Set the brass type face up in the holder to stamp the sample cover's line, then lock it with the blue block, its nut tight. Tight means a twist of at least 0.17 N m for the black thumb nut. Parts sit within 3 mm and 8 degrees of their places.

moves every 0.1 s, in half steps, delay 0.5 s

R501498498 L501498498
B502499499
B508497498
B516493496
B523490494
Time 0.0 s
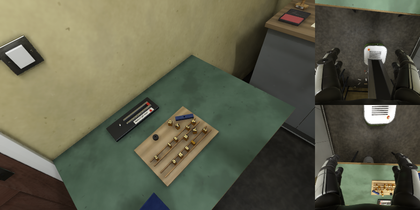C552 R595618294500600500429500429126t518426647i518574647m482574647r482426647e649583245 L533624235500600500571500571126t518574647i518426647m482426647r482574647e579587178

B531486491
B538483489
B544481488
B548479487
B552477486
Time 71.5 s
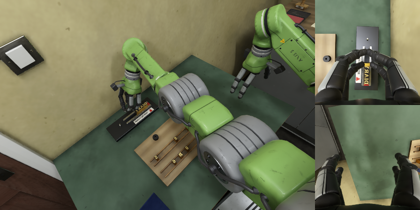C552 R570643377500600500418500443126t518426647i518574647m482574647r482426647e614608319 L444653368466589470434500575000t518503645i518493645m482486646r482513646e504586320

L498516494
L497518492
L499516492
L500508494
L500502494
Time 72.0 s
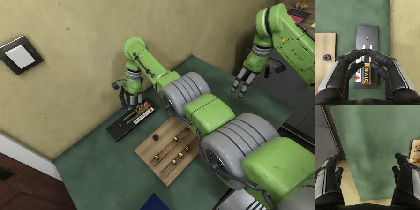C552 R571643377500600500418500443126t518426647i518574647m482574647r482426647e615608320 L445653369466589470434500576000t518503645i518493645m482486646r482513646e504586320

hold
hold
hold
hold
hold
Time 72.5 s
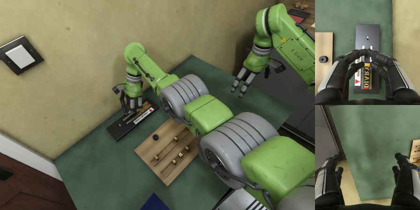C552 R571643377500600500418500443126t518426647i518574647m482574647r482426647e615608320 L444657368466589470434500576000t518503645i518493645m482486646r482513646e503588320

L503496497
L505496496
hold
hold
L501498497
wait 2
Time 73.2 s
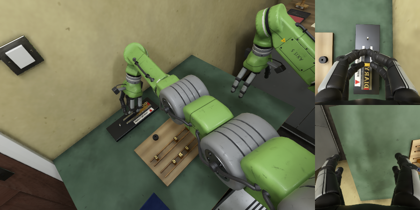C552 R571643377500600500418500443126t518426647i518574647m482574647r482426647e615608320 L444657368466589470434500576000t518503645i518493645m482486646r482513646e503588320

hold
hold
hold
L505508496
L506518498
L504522499
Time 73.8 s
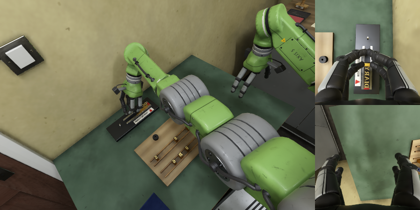C552 R571643377500600500418500443126t518426647i518574647m482574647r482426647e615608320 L444657368466589470434500576000t518503645i518493645m482486646r482513646e503588320

L501520497
L502518495
L503512497
L506506500
L510500503
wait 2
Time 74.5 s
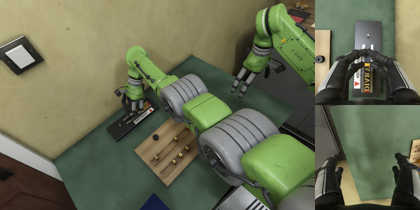C552 R571643377500600500418500443126t518426647i518574647m482574647r482426647e615608320 L444662368466589470434500575000t518503645i518493645m482486646r482513646e503588321

hold
Lm500519492
Lt500495497i500510495m500513495r500486494
Lt500507500i500497500m500503499r500498499
Lt500515501i500488501m500495500r500505500
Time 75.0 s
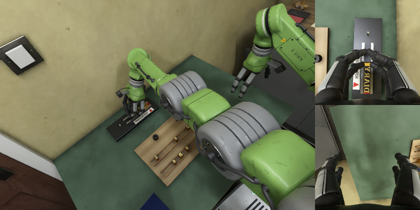C552 R571643377500600500418500443126t518426647i518574647m482574647r482426647e615608320 L445664369466589470434500575000t518503645i518493645m482486646r482514646e503587322

Lt500514501m500494500r500506500
Li500490502m500494501r500506501
Li500496501m500497501r500505501
Lr500502500
L502496495m500501500
L502486495r500499500
L504474494
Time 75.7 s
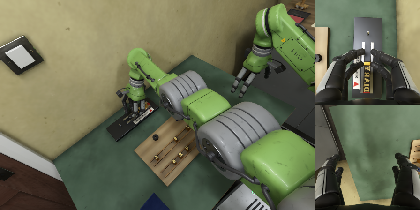C552 R571643377500600500418500443126t518426647i518574647m482574647r482426647e615608320 L445664369466589470434500576016t518517646i518484646m482482646r482517646e503587322

L516462490
L534456483
L564468470500498500500
L593484457
L617496447
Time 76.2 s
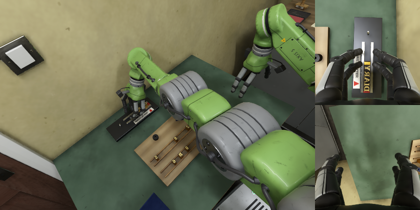C552 R571643377500600500418500443126t518426647i518574647m482574647r482426647e615608320 L445663369466589470434500576023t518520646i518481647m482480647r482521646e503587322

L630498442497498499500
L637502439497496499500
L636504442
L625510446
L611516453
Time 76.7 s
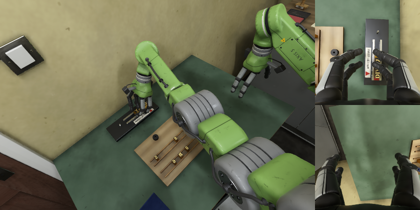C552 R571643377500600500418500443126t518426647i518574647m482574647r482426647e615608320 L457655364466590472434499575023t518520646i518481647m482480647r482520647e513598312

L581520464495496498500
L551518477
L526514488497498499500
L509508495
L501504497
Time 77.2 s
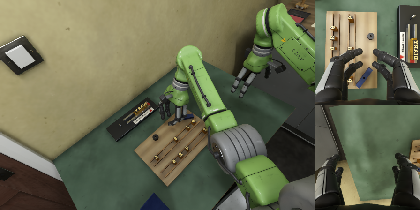C552 R571643377500600500418500443126t518426647i518574647m482574647r482426647e614608320 L491655350466590472434498575023t518520646i518481647m482480647r482520647e531607293

hold
hold
hold
hold
hold
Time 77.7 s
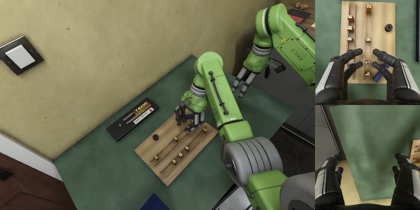C552 R571643377500600500418500443126t518426647i518574647m482574647r482426647e614608320 L504659345466589470432499574023t518520646i518481647m482480647r482520647e536609287

L497500499
hold
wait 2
L499512498
L497526499
L497528499
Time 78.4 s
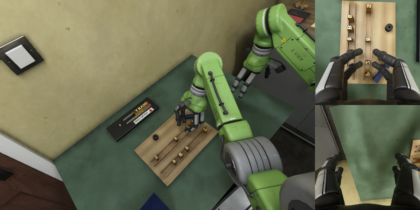C552 R571643377500600500418500443126t518426647i518574647m482574647r482426647e614608320 L503659345467589470432500574023t518520646i518481647m482480647r482520647e536609288

L499520498
L501512497
L501508497
hold
hold
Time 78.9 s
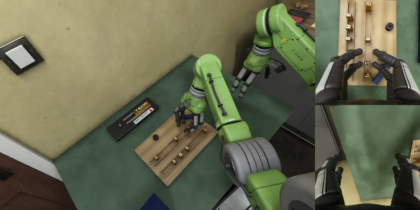C552 R571643377500600500418500443126t518426647i518574647m482574647r482426647e614608320 L503662345467589469432500574023t518520646i518481647m482480647r482520647e536611288

hold
Lt500496500i500505500m500505500r500495500
hold
Lt500496500i500505500m500506500r500495500
Lt500496500i500505500m500506500r500495500
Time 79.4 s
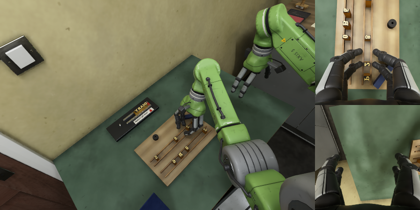C552 R571643377500600500418500443126t518426647i518574647m482574647r482426647e614608320 L503665345467589470432500574023t518520646i518481647m482480647r482520647e536613288

Lt500496501i500505500m500501500r500494500
Lt500496500i500505500m500500499r500499499
Lt500495500i500506500r500500499
Lt500494500i500506500
Lt500495500i500505500
Lt500499499i500502499m500502499r500498499
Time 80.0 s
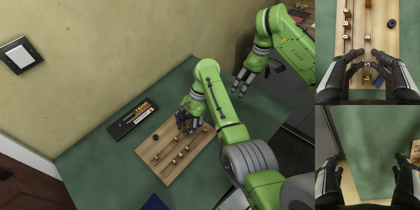C552 R571643377500600500418500443126t518426647i518574647m482574647r482426647e614608320 L503665345467589470432500574013t518515646i518486647m482485647r482516647e536613288

Lt500496497i500507496m500508497r500492497
Lt500492495i500514492m500515494r500485494
Lt500487493i500519489m500520491r500480491
Lt500488494i500518490r500480491
L501494497
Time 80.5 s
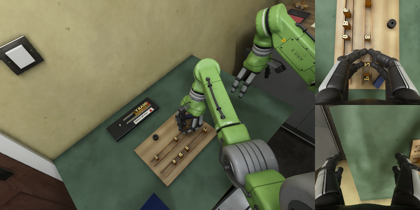C552 R571643377500600500418500443126t518426647i518574647m482574647r482426647e614608320 L503666345467589470432500574000t518508647i518493647m482484647r482516647e536613288

L501484497m500519492
L497468499
L494452500
L477446506
L452452515
L424466526
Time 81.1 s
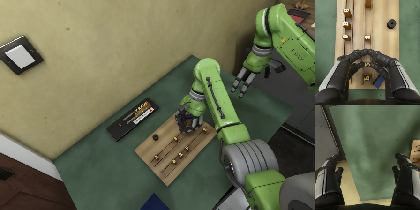C552 R571643377500600500418500443126t518426647i518574647m482574647r482426647e614608320 L503665345467589470432500574000t518506645i518496645m482486646r482513646e536613288

L400484535500502500500
L383494541
L375498544
L372498545501502502500
L372500545503504501500
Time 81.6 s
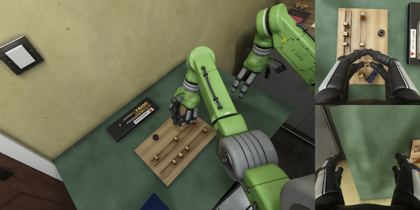C552 R571643377500600500418500443126t518426647i518574647m482574647r482426647e614608320 L498654347467589470432500574000t518506645i518496645m482486646r482513646e534606290

L383504541
L399510537
L423512528
L451512518
L476510509
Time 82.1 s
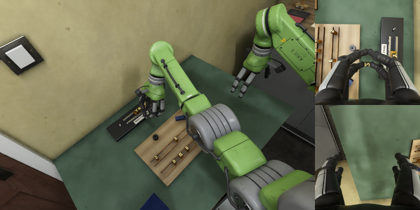C552 R571643377500600500418500443126t518426647i518574647m482574647r482426647e614608320 L464653358467589468433502574000t518506645i518496645m482486646r482513646e519601306

L492508503
L500504500503502501500
hold
hold
hold
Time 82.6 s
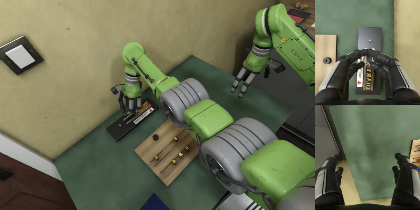C552 R570643377500600500418500443126t518426647i518574647m482574647r482426647e615608320 L443656366467589469434501575000t518506645i518496645m482486646r482513646e503589318

L501508497501502502500
L501518497
L502524495
L501522497
L503520497
L502512499
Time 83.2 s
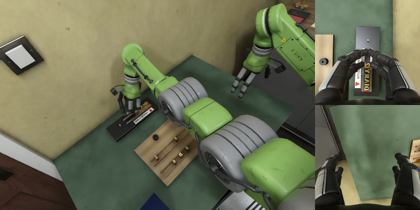C552 R571643377500600500418500443126t518426647i518574647m482574647r482426647e615608320 L442657366466589470434500575000t518506645i518496645m482486646r482513646e503589319

L507506502
L512500504
hold
hold
hold
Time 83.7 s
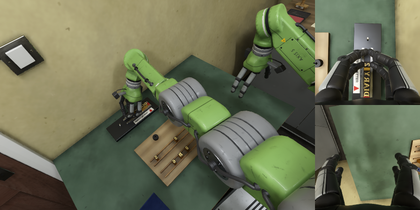C552 R571643377500600500418500443126t518426647i518574647m482574647r482426647e615608320 L442663366465589470435500576000t518506645i518496645m482486646r482513646e502590320

Lt500491496i500515493m500517493r500483493
Lt500500499i500503497m500508497r500492497
Lt500510501i500490501m500498500r500503500
Lt500513501i500485501m500494501r500506501
Lr500506500
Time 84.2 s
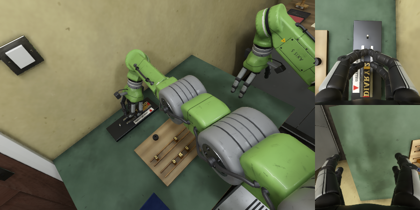C552 R570643377500600500418500443126t518426647i518574647m482574647r482426647e615608320 L443664367465589471435500576000t518506645i518496645m482486646r482513646e502589321

Lm500495501r500506501
Lm500496500r500503500
Lm500496500r500501500
L502492495r500499500
L501482496m500501500
L502470489
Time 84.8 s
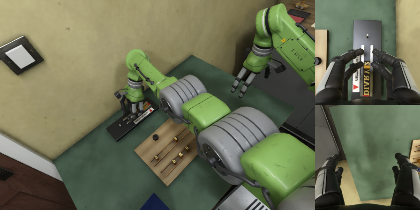C552 R571643377500600500418500443126t518426647i518574647m482574647r482426647e615608320 L443664368465589471435500576019t518519647i518483646m482482646r482518647e503589321

L504458475
L507460450
L512474421
L520488397497498499500
L533494379
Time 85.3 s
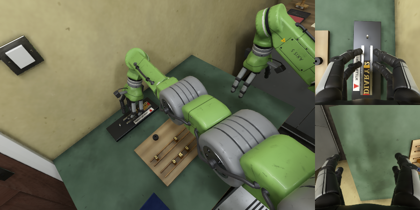C552 R571643377500600500418500443126t518426647i518574647m482574647r482426647e615608320 L443662367465589471435500576023t518520647i518481647m482479646r482520647e503589320

L549500378497496499500
L565502387
L578500403
L593502421496496499500
L605504438
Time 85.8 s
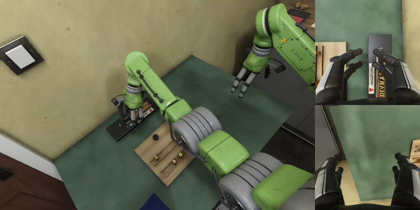C552 R571643377500600500418500443126t518426647i518574647m482574647r482426647e615608320 L447655350465589472435499576023t518520647i518480647m482480646r482520647e509602305

L621504458
L626506473
Re500502500 L625512486497496499500e539486460
L607518497
L577518502
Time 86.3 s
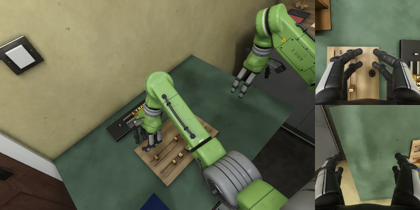C552 R571643377500600500418500443126t518426647i518574647m482574647r482426647e614608320 L467655325465589471434498575023t518520647i518480647m482480646r482520647e525613280

L546518502
L520512501
L506506500
hold
hold
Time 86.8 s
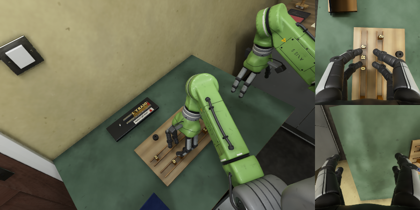C552 R571643377500600500418500443126t518426647i518574647m482574647r482426647e614608320 L494656321465589470433498574023t518520647i518480647m482480646r482520647e537612266

L500512500499502498500
L500526500499506498500
L500528500
L500522500
L499514498
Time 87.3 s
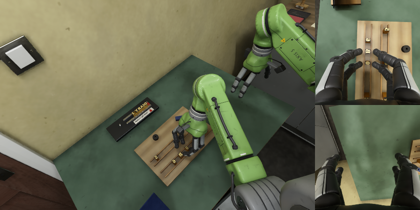C552 R571643377500600500418500443126t518426647i518574647m482574647r482426647e614608320 L500659321466589469432500574023t518520647i518480647m482480646r482520647e538613266

L501506497
L501502497
hold
hold
hold
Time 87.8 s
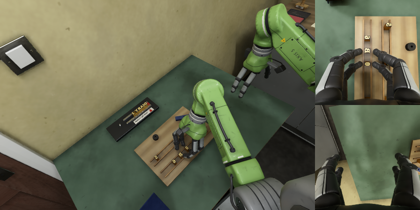C552 R571643377500600500418500443126t518426647i518574647m482574647r482426647e614608320 L500664322466589470434501575023t518520647i518480647m482480646r482520647e538616266

Lt500495500i500505500m500505500r500495500
hold
Lt500495500i500505500m500505500r500494500
Lt500495500i500505500m500505500r500494500
Lt500495500i500505500m500502500r500499500
Lt500495500i500505500m500500499
Lt500495500i500505500
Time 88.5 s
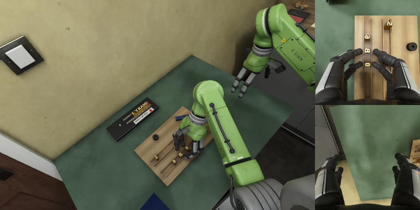C552 R571643377500600500418500443126t518426647i518574647m482574647r482426647e614608320 L500666322466589470434500575021t518519647i518481647m482481646r482519647e538617266

Lt500495500i500505500r500499499
Lt500495500i500505500
Lt500498499i500504498m500505499r500493498
Lt500494496i500511494m500512496r500486495
Lt500489493i500517490m500518492r500480491
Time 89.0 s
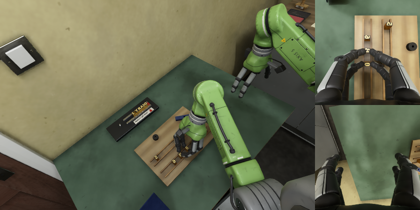C552 R571643377500600500418500443126t518426647i518574647m482574647r482426647e614608320 L500665322466589470434500575006t518511647i518489647m482485647r482515648e538617266

Li500517491m500519492r500480491
Lt500489494m500519492r500480491
L502492499
L502482499
L498466501
